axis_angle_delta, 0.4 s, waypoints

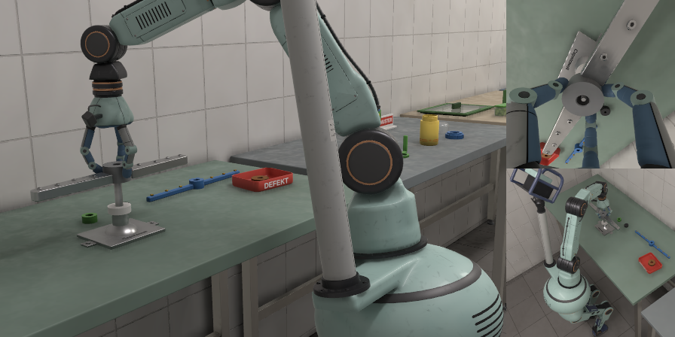R 416 249 142, 1 0 -100, 100 1 1, 47, tips 0 -44 147, 21 13 145, -22 13 145. Base. Camera -616 960 415, 65 -72 -22, -74 -67 -2

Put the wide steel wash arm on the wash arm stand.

position: 0.0 0.0 -4.6; rotation: -0.83 0.16 -0.53 0.7; gripper: 3.2; thumb: 0.0 2.2 -0.5; index: -0.6 -1.5 -0.5; middle: 0.7 -1.6 -0.6
